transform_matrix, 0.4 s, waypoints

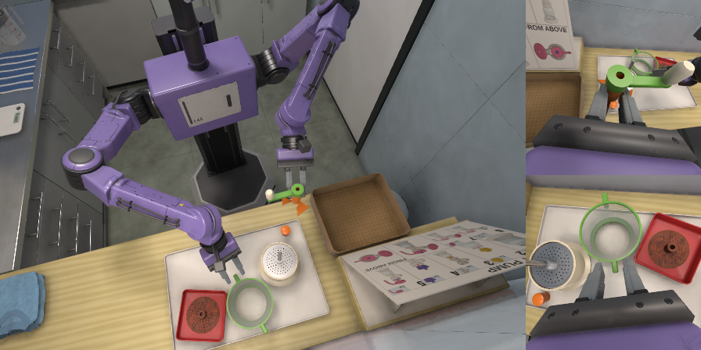R 660 -105 100, 53 11 -84, 20 -98 0, 34. L 544 129 230, 76 -24 -60, -31 -95 0, 23. Base. Camera 823 -46 950, -45 13 -88, 35 94 -4
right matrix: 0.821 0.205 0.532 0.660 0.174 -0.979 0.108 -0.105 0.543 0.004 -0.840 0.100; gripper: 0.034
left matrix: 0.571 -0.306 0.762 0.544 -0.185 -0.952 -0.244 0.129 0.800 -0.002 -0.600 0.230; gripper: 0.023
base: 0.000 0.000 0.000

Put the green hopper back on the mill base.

right matrix: 0.824 0.194 0.533 0.659 0.161 -0.981 0.108 -0.106 0.544 -0.003 -0.839 0.055
left matrix: 0.570 -0.306 0.762 0.544 -0.185 -0.952 -0.244 0.129 0.800 -0.002 -0.599 0.230; gripper: 0.000
